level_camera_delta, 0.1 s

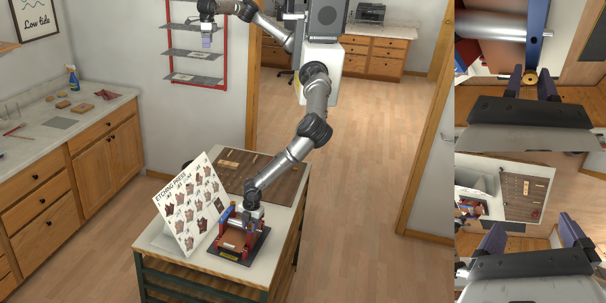R -95 496 1935, 0 100 0, 5 0 100, 94. L 103 1041 1190, 0 100 0, 86 0 -52, 30. Base. Camera 1195, 0 50 86, 100 -1 0

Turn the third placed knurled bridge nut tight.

R500500500 L500500500500446499500 B500500500
